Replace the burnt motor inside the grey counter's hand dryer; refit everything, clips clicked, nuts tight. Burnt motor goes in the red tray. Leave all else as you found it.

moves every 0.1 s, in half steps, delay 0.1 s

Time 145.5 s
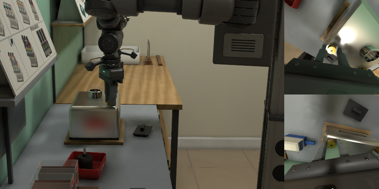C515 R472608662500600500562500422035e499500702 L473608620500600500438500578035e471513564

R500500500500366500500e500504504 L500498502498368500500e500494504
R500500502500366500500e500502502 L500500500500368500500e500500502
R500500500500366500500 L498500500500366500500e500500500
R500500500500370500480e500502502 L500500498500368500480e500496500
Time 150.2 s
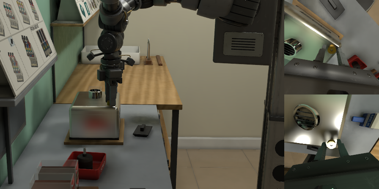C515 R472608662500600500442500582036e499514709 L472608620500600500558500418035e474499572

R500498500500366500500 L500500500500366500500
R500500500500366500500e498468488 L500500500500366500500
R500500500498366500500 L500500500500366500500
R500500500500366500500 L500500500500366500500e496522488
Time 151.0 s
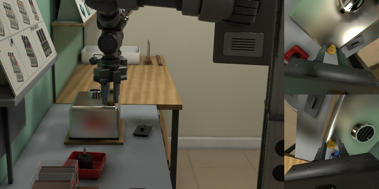C515 R471608662500600500434500425036e499502703 L472608620500600500566500575035e471509566

R502500500500368500500 L500500500500368500500
R500500500500366500500e500500500 L500500500500366502500e500514494
R500498500500366500500e500500502 L500500500500366500500e502504498
R502500500500366500500e500504504 L500500500500366500500e502502500
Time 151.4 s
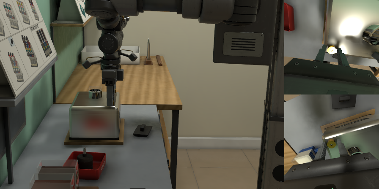C515 R472608662500600500517500401036e499501703 L472608620500600500483500599035e471513565

R500500502500366500500e500500502 L500500502500366500500e502496502
R500500500500366500500 L500500500500366500500
R500500500500366500500e500502502 L500498500500366500500e502494504
R500498500500366500500 L500500498500364500500
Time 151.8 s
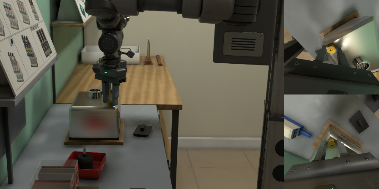C515 R471608662500600501588500452036e499500702 L472608620500600500412500548035e471513564

R500500500498366500500e500506506 L500498500500366500500e502498500
R500500500500368500480e500502502 L502500500500368498480e502498502
R502500500500398500500e500510506 L500500500500398500500
R500500500500444500500 L502500500500444500500
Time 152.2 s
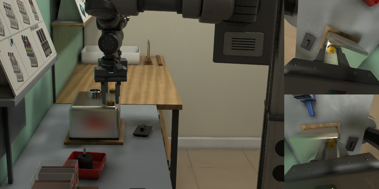C515 R472608662500600500594500534027e499501703 L473608620500600500406500466027e471513565

L500500500
hold
R498500500500532500500 L500500500500532500500
R498500500500580500500 L500500500500580500500
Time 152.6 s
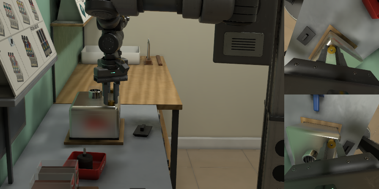C515 R472608662500600500593500536026e499501703 L472608620500600500407500464026e471513565

R498500500500620500500 L500500500500620500500e504474514
R498500500500634500500 L500500500500634500500
R500500500500636500500 L500500500500634500500
R500500500500636500500 L500500500500634500500e506470516
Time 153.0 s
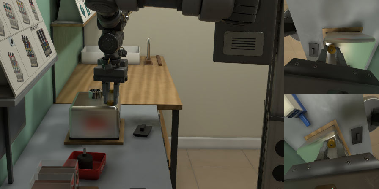C515 R472608662500600500589500455026e499507707 L473608620500600500411500545026e472508567

R500500500500634500500 L500500500500634500500
R500500500500634500500 L500500500500634500500
R500500500500634500500 L500500500500634500500
R500500500500636500500e500510504 L500500500500636500500e507470520
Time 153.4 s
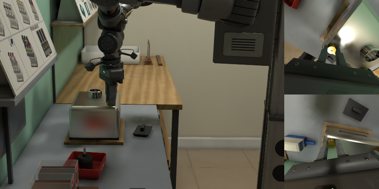C515 R472608662500600500521500402026e500514710 L473608620500600500479500598026e473503569

R500500500500636500500e500504502 L500500500500636500500
R500500500500634500500e500498500 L500500500500634500500e506478514
R500500500500632500500e500502502 L500500500500632500500e502494504
R500500500500634500500e500498500 L500500500500634500500e500500500
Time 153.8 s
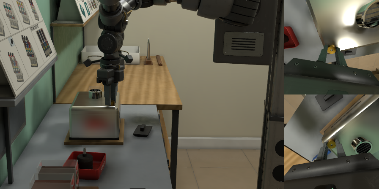C515 R472608662500600500436500423026e500514710 L473608620500600500564500577026e474499572

R500500500500636500500e500502502 L500500500500636500500
R500500500500634500500e500498498 L500500500500634500500e500500500
R500500500500634500500e500498498 L500500500500634500500e498504494
R498500500500632500500e500498498 L500500500500632500500e498508496
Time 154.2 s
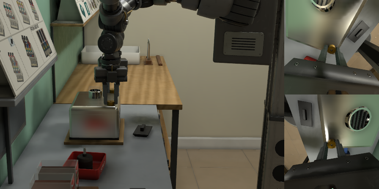C515 R472608662500600500400500502026e500514710 L473608620500600500600500498026e474499572

R498500500500634500500e500504502 L500500500500634500500
R498500500500634500500e500500498 L500500500500634500500e500500500
R498500500500634500500e500502500 L500500500500634498500
R498500500500632500500 L500500500500632498500e502492502
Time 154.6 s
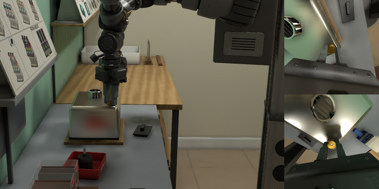C515 R472608662500600500440500580026e500514710 L473608620500600500560500420026e474498573

R498500500500602500500 L500500500500602498500
R498500500500556500500 L500500500500556500500
R498500500500518500500
hold
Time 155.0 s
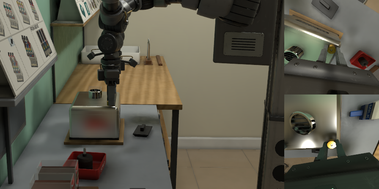C515 R472608662500600500482500598026e500517711 L473608620500600500518500402026e475497574

hold
R498500500500498500510 L500500500500500500510
R498500500500498500509 L500500500500500500509
hold
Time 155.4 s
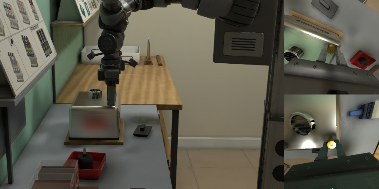C515 R472608662500600500482500598028e500517711 L473608620500600500518500402036e475497574

hold
R500500500500488500500 L500500500500488500500
R502498500500444500500e498480496 L500498500500446500500
R502498500500400500500 L500500500500400500500
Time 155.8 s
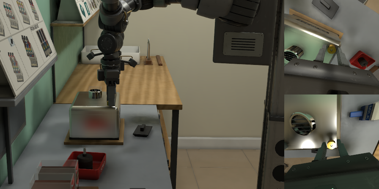C515 R471608662500600500469500595035e500516710 L472608620500600500531500405035e474497573

R500498498500372500500 L500500498500372500500
R500502498500366500500e498472490 L500500498500366500500
R500500500500366500500 L500500500500366500500
R502500502500366500500 L500500500500366500500e494526486
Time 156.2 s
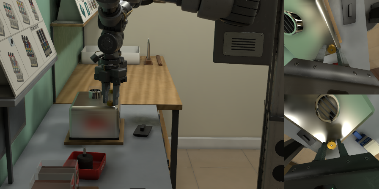C515 R471609662500600500407500538035e499510708 L472608620500600500593500462035e473504569

R502498500500366500500 L500498502500366500500
R500500500500368500500 L500500500498368500500
R500500500500366500500e499468478 L502502500498366500500
R498498500500366500500 L500500500500366500500
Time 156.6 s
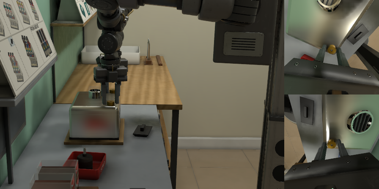C515 R471608662500600500413500451035e499504705 L473608620501600500587500549035e472509567

R500498500500366500500 L500500500500366502500
R502500500500368500500e500488494 L500500498500368500500e500522492
R500500500500368500500e500500502 L502500500498368500500
R500500500498366500500 L500500500498366500500e500500502
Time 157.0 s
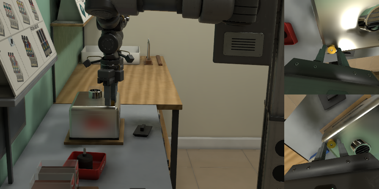C515 R472608662500600500484500401035e499501703 L472608620500600500517500599035e471513565

R500500500498366500500e500504502 L500500502500366500500
R500498500500366500500e500502504 L500500500500366502500e502492500
R502500500500368500500e500504502 L502500500500366500500
R500498500500366502500e500500500 L502498500500366500500e502498502
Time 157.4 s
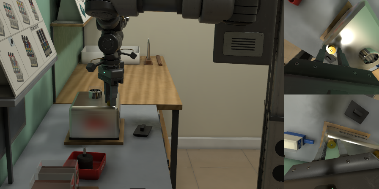C515 R471608662500600500567500426035e499501703 L472608620500600500433500574035e471513565

R500500500500366500500 L500500500500368500500e500500500
R500500500500366500500e500502502 L500500500498368500500e500498502
R500500500500368500500e500508506 L500500500500368500500e502496502
R502502500500378500481e502510512 L502500500500378500481
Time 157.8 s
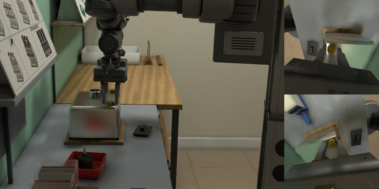C515 R472609662500600500600500506035e499501703 L473608620500600500400500495035e471514565

R498498500500420500500 L500498500500418500500
R500500500500468500500
hold
R500498500500500500500 L500500500
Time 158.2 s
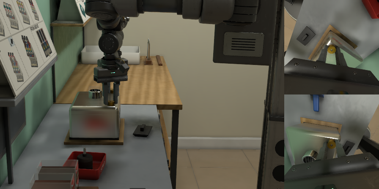C515 R472608662500600500591500540025e499501703 L472608620500600500409500460026e471514565

hold
R500498500500510500500 L500500500500512500500
R500498500500552500500 L500500500500552500500e500484504
R498498500500596500500 L500500500500596500500
R498498500500624500500 L500500500500622498500
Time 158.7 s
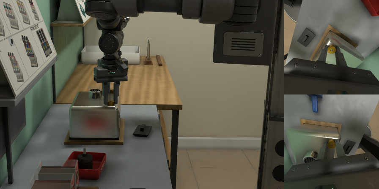C515 R472608662500600500598500521025e499503704 L472608620500600500402500479026e471512565

R498498500500628500500 L500500500500628498500e504474512
R498498500500630500500 L500500500500628498500
R498498500500628500500 L500500500500626500500
R498498500500628500500 L500500500500628500500e504474512
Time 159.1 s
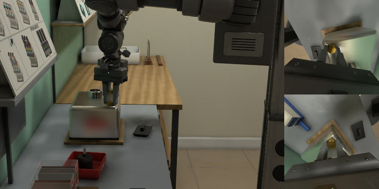C515 R472608662500600500580500440025e499510708 L473608620500600500420500560026e472507567

R498498500500626500500 L500500500500628500500
R498498500500628500500 L500500500500630500500e507468520
R498498500500628500500e502516506 L500500500500628500500
R498498500500628500500e500500500 L500500500500626500500e506480514
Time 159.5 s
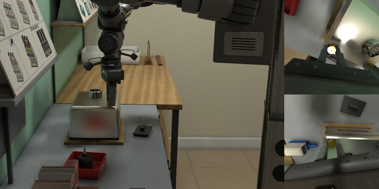C515 R472609662500600500507500400025e500515710 L473608620500600500494500600026e473501570

R498498500500628500500 L500500500500626500500e507476518
R498498500500626500500e500496498 L498500500500626500500e504488508
R498498500500628500500e500496498 L500500500500628500500
R498498500502626500500e498490496 L500500500500628500500e498504496
